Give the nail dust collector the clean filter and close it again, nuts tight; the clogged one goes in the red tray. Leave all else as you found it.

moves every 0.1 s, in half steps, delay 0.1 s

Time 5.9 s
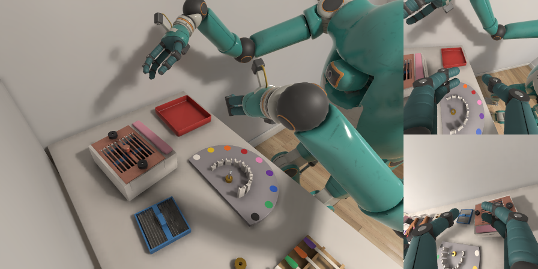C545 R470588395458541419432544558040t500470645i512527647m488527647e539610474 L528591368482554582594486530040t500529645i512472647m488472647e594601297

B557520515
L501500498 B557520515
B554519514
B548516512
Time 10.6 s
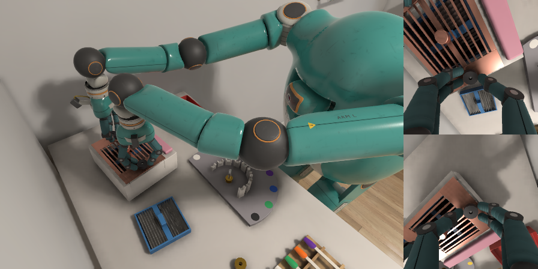C545 R438636390500600500490500600024t500478645i512519647m488519647e498591431 L466636360500600500598500517023t500521646i512480647m488480647e533581326

Ri500494500m500495500 Li500505500m500505500
Ri500499500m500495500 Lt500501499m500499500
Rt500501499i500498499m500499499 Lt500498500i500501500m500501500
Rt500508498i500494498m500495498 Lt500491497i500504498m500505498
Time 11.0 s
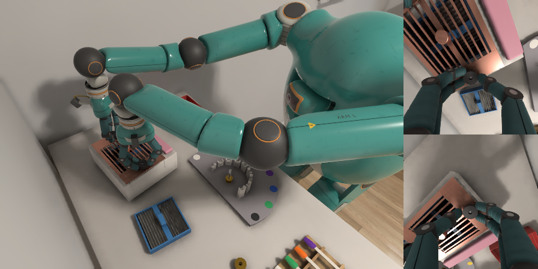C545 R438636390500600500490500600021t500477645i512516647m488515647e498591431 L466636360500600500598500517020t500520646i512484647m488482647e533581326

Rt500513496i500489496m500491496 Lt500485495i500508497m500511497
Rt500515495i500487495m500488495 Lt500487495
hold
Rt500514495i500486495m500488495
R500500500500490500500 L500500500500490500500
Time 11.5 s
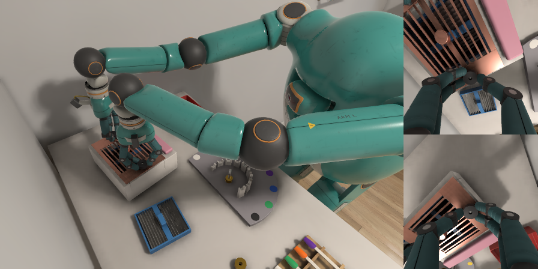C545 R438636390500600500490500600018t500480644i512516647m488514646e498591431 L466636360500600500598500517018t500519645i512485646m488483647e533581326

R500500500500450500500 L500500500500450500500i500508497
R500500500500412500500 L499500502500410500500
R501500498500394500500 L499500502500392500500
R502500501500390500500 L499500502501390498500t500487495i500508497m500511496e501510509
